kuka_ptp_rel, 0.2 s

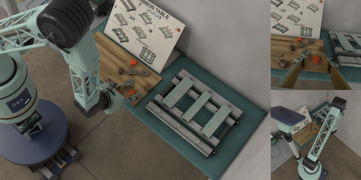R joints -15 46 137 109 52 -3, 544 393 47, 3 78 -63, 100 -4 0, 56. Torso joints 165. Base. Camera 1019 -207 1349, -31 41 -86, 75 66 5

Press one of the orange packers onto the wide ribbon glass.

PTP_REL {A1 -0.03, A2 0.05, A3 -0.09, A4 -0.03, A5 -0.04, A6 0.09}
